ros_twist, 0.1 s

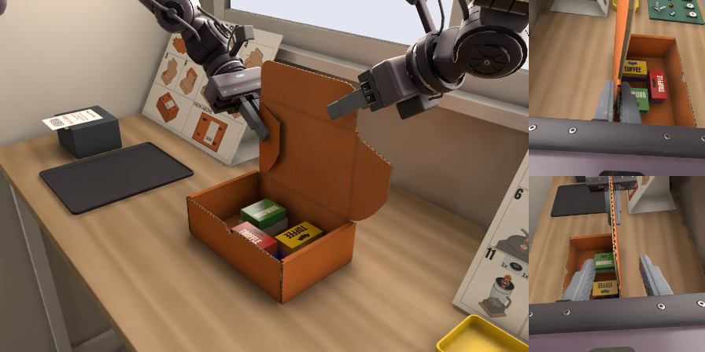R 522 -137 254, -2 82 -57, 100 2 0, 54. L 514 38 159, 1 -82 -58, -100 -1 0, 6. Base. Camera 38 -542 471, 56 69 -47, 78 -63 0

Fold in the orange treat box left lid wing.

right_twist: {linear: {x: 0.002, y: -0.042, z: 0.032}, angular: {x: 0.00, y: 0.00, z: 0.00}}
right_gripper: {position: 0.054}
left_twist: {linear: {x: 0.000, y: 0.000, z: 0.000}, angular: {x: 0.00, y: 0.00, z: 0.00}}
left_gripper: {position: 0.000}
cmd_vel: {linear: {x: 0.000, y: 0.000}, angular: {z: 0.00}}
